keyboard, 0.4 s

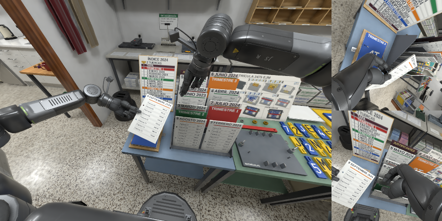R 73 271 377, -31 93 -18, 28 27 92, 14, tips 15 32 124, 23 61 126, 7 61 125, -10 40 66, -22 40 59. L -132 399 387, 92 7 -39, -14 -86 -48, 0, tips 15 -40 125, 24 -55 125, 6 -53 126, -10 -41 57, -22 -41 52. Base. Head 8 45. Camera 600, 0 71 70, 100 0 0

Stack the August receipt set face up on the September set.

R> d21 f26 s14 i13 q3 l9 L> a20 f43 w13 k15 q6 little -1 -2 -2
